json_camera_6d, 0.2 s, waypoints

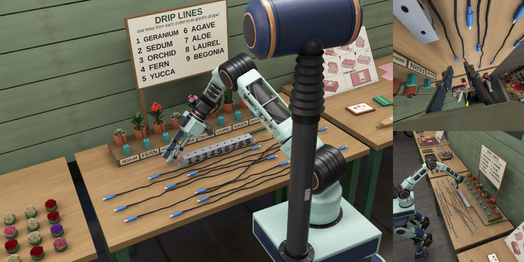R -106 97 1591, -58 80 13, 42 43 -80, 34. Base. Camera 984, -8 -85 -52
{"arm": {"position": [-0.106, 0.097, 1.591], "rotation": [0.698, 0.406, 0.590, 0.422, 0.433, -0.797], "gripper": 0.034}, "base": [0.000, 0.000, 0.000]}

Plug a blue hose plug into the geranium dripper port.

{"arm": {"position": [-0.115, 0.119, 1.606], "rotation": [0.697, 0.407, 0.590, 0.411, 0.447, -0.794], "gripper": 0.034}, "base": [0.000, 0.000, 0.000]}
